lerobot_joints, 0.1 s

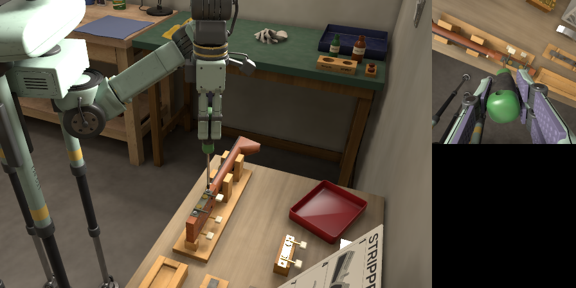R joints -22 118 58 90 58 115 -90, 586 -228 280, 0 -4 -100, 11 -99 4, 33. Torso joints 618. Base. Camera 626 -892 689, -3 82 -57, 100 5 3
{"j1.pos": -21.8, "j2.pos": 118.0, "j3.pos": 58.3, "j4.pos": 89.9, "j5.pos": 58.1, "j6.pos": 115.3, "j7.pos": -90.3, "grip.pos": 27, "t1.pos": 617.7, "forward.pos": 0.0, "left.pos": 0.0, "turn_left.pos": 0.0}

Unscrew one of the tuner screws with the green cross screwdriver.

{"j1.pos": -21.7, "j2.pos": 117.9, "j3.pos": 58.2, "j4.pos": 89.8, "j5.pos": 58.3, "j6.pos": 115.5, "j7.pos": -60.5, "grip.pos": 19, "t1.pos": 616.8, "forward.pos": 0.1, "left.pos": -0.1, "turn_left.pos": 0.0}
